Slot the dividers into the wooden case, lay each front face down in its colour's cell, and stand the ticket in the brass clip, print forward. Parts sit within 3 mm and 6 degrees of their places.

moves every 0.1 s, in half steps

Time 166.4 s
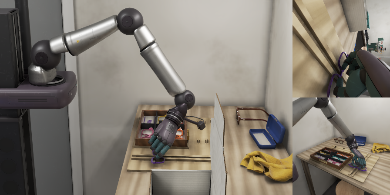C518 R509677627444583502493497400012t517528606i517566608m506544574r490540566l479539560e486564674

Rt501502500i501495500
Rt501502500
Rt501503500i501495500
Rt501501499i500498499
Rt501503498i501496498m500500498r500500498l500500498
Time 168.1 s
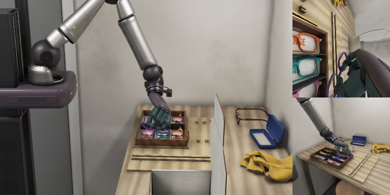C518 R509661653463583458571496430009t517530607i518563608m507544567r490541559l479540554e470539699

R491496570500416500500t500504498i501494497m500501498
R490498566500416500500r500501498l500501498
R489498564501416502500t500505497i501493496m500501498r500501498
R486500563501414502500m500500498
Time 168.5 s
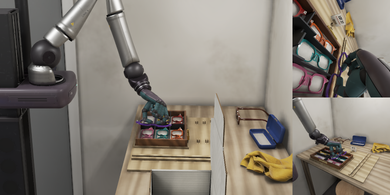C518 R509661664487582445596497472009t517530607i518563608m507545564r490542557l478542552e462534708

R488500562501414502500l500500499
R488502562503414501500r500501499
R490502562503414501500
R490502562502414499500
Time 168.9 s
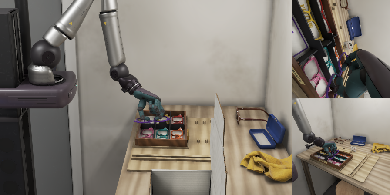C518 R508661674514582445598498522009t517530607i518563608m507545563r490543556l478542551e460531704

R492500561502414499500
R493500563504414499500
R493500563502414499500
R493502563502414499500
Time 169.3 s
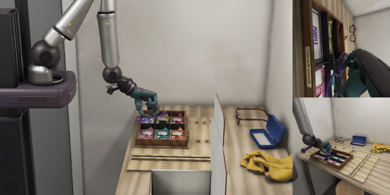C518 R507661686538583459575498566009t517530607i518563608m507545563r490543556l478542551e462530694

R496502566502414499500
R497504570502414499500
R497506570502420499500
R497508570502426499500
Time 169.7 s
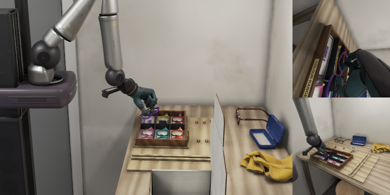C518 R507663699552583482536498593009t517530607i518563608m507545563r490543556l478542551e464531686

R501510569502438499500
R502512565501450497500
R501516554502466499500
R498520540502480499500t499503498i501494497
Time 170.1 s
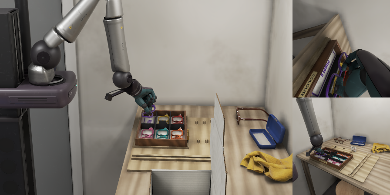C518 R507665710556583497509497600009t517530607i518563608m507545563r490543556l478542551e467533684

R500518525t499501499i501496498m500500501r500500501
Rm500500502r500499502l501500501
R499504503l501499502
Rm500500502r500499502
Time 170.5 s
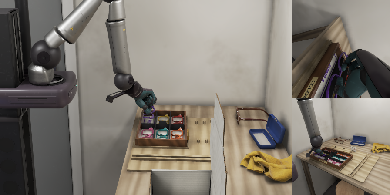C518 R507667713556583499507497600009t517530607i518562608m507545565r490542558l479541552e469536685

hold
hold
R501514497496500495500
R501528497493500492500
R502540499
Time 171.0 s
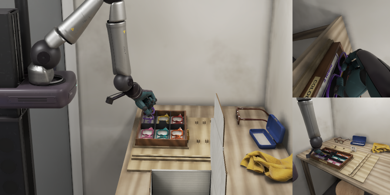C518 R508669713557582497507498600009t517530607i518562608m507545566r490542559l479541553e471538686

R500542500496502495500
R497536499
R497526499
R497514499499500498500
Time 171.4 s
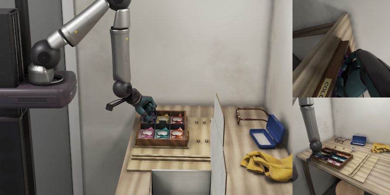C518 R508676713559581496508500600009t517530607i518562608m507545566r490542559l479541553e476544688

hold
hold
hold
Ri500497499m500500501l500500501
Rt500501500i500499500m500500501l500500501
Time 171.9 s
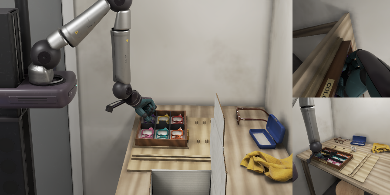C518 R508676713559580495508500600009t517530607i518562608m507545566r490542559l479540553e476545689

Rt500499500i500501500m500500499l500500499
Rt500496500i500503500m500500499l500500499
Rt500494500i500506500
Rt500496500i499506500m500499504r500499503l500500502
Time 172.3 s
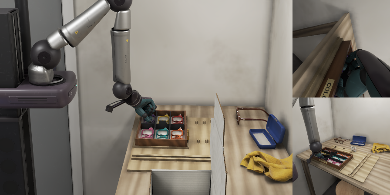C518 R508676713559580495508500600014t517526607i518565608m507545566r490542559l478540553e476545689

Ri499504499m500500506r500498503
Rm500499507r500498504l501499505
R499494498r500499503
R499474498t500500499m500500503l501499504
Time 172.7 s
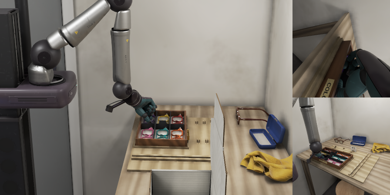C518 R508676713559580495508500600017t517524607i517569608m507543573r490540563l479539557e476545689

R497450499r500500502l500500502
R497426499r500500502
R497414499l500500501
R499414498
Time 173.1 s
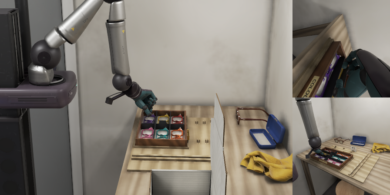C518 R508666713559580495508500600017t517524606i517569608m507544574r490540565l479539559e468535687

R497428499
R497452499
hold
hold
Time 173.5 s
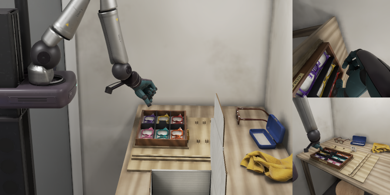C518 R508656713559580495507500600017t517524606i517569608m507544574r490540566l479539560e459527686

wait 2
Rt500500501i500501502m500500501
Rt501495509i500508511m499500512
Rt502482517i502522517m498514534
Rt499470516i502531514m499544548
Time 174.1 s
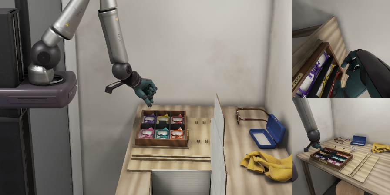C518 R508656713559580495507500600027t518519615i517579619m506544588r490540566l479539560e459527686

Rt498470508i505527505m501558538
Rt498481501i506514500m502545517
Rt498492499i505505499m501526502
Rt499496500m500511500
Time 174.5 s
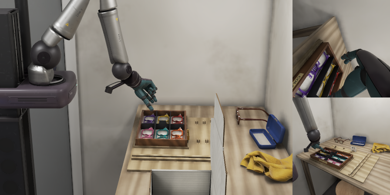C518 R508656713559580495507500600096t516490623i523606624m506600625r490540566l479539560e459527686

Rm500506500
R508498491503502501500t500516501i500488501m500488500
R524498476506506505500t500513501i500488501m500488500
R544498459511514509500t500514501i500487501m500489500
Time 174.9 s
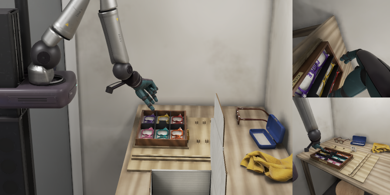C518 R509656711559581496509499600081t515500625i524596626m506596626r490540566l479539560e459527685

R562498445519522515500t500510500i500490500m500489500
R570498438528532521500t500513500i500489500m500488500
R570496436533538525500t500512500i500490500m500488500
R567496439536542528500t500510500i500490500m500488500
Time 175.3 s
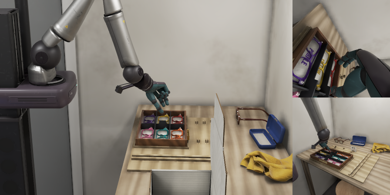C518 R520656702549587499525487596056t515513625i524583626m506583626r490540566l479539560e463530676

R563496440538542528500t500509500i500488500m500488500
R560498443538544528500t500509500i500488500m500487500
R556498446538544528500t500509500i500487500m500487500
R555498449539544530500t500510500i500493500m500494500
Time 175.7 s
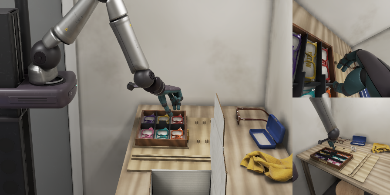C518 R530656693534594508551474582031t515523625i524569626m506568626r490540566l479539560e466534668

R553498449539544530500t500504500i500493500m500494500
R553498449539546530500t500505500
R553498449538546528500t500502499i500497499m500498499
R553500449538546528500t500508498i499495498m500496498r500501499l500500499
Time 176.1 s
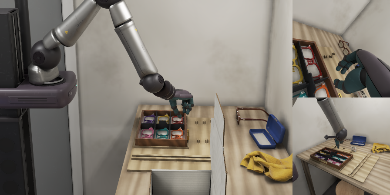C518 R539657685522595523575469558018t515529625i524563626m506563626r490540566l479539560e469539663

R553500449538544528500t500502500i500499500m500499500r500501500l500499500
R553502448537544530500l500499500
R554502447537544530500l500500501
R558504444536544528500
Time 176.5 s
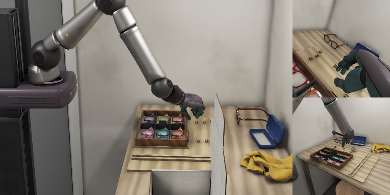C518 R548657677513591539592474530015t515532625i524562626m506562626r490541566l479538560e472544658

R559506441536544526500l500501500
R561508441535542525500
R559510441531538524500
R556512446527530519500
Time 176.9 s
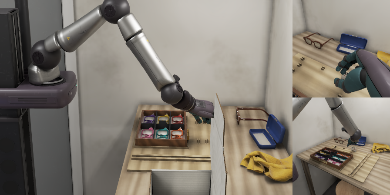C518 R558658667511583554599486502015t515531625i524562626m506562626r490541566l478539560e476551655

R550514453519524515500
R540518460514516510500
R529520472508510506500
R517518482
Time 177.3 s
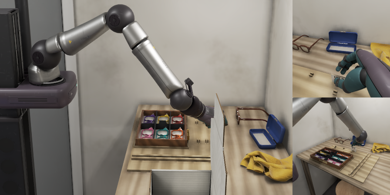C518 R566661660511578561599493491015t515531625i524562626m506562626r490541566l478539560e479559653

hold
hold
hold
hold
R499514503
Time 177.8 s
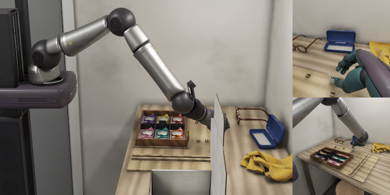C518 R567662659511578561599494490015t515531625i524562626m506562626r490541566l478539560e480561653

R499530503
R498538501
R498532501t500506500i500494500m500494500
R497520499498500501500
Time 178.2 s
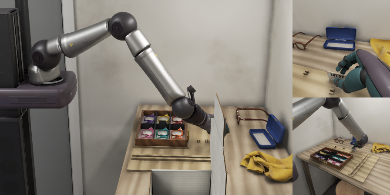C518 R567668659511578561599494490014t515532625i524561626m506561626r490541566l478539560e481565652

R498510501t500506500i500493500m500494500
Rt500506499i500493499m500494499
R498500501500500500500t500505500m500494500
Rt500505500
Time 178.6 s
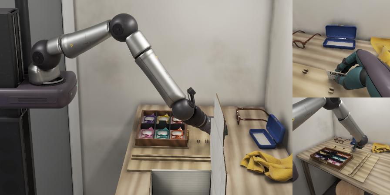C518 R567669659511579561599494490000t515538625i524553626m506553626r490541566l478539560e482566652

Rt500506498i499497499m500498499
Rt501513495i498495498m500496497r500500497l500500497
Rt502518492i497492497m499493495l501500497
R498490501t502517493
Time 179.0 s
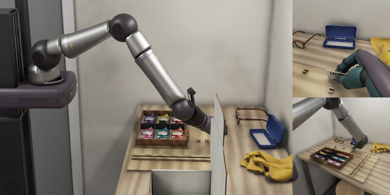C518 R567669659511578561599494490000t515540624i524553626m506553626r490541563l478539558e482566652

R498472501t502517493i498490496m499491495r500500497l501501498
R492448502l501500498
R483424505r500500497l500500498
R461422510r499500497l500500498e463426508
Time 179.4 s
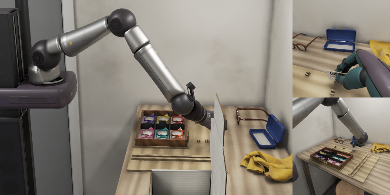C518 R567662659511579561599494490000t515540624i524552625m506553625r491541561l479540555e480560654

R430438516
R408462521r500501497l500501498
R402482523
R411498522
